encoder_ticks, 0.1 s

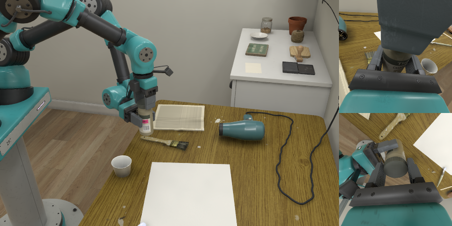R joints -17 46 90 -24 54 168, 682 -110 203, -1 0 -100, 71 -71 0, 54. L joints -10 62 102 150 57 -8, 681 -111 133, 76 -64 -12, -64 -77 0, 52. Camera 879 -1127 758, -9 86 -51, 100 9 -3
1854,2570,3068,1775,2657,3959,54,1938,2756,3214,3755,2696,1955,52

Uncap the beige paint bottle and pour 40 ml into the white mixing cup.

1854,2570,3068,1775,2657,3953,49,1938,2756,3214,3754,2696,1955,44
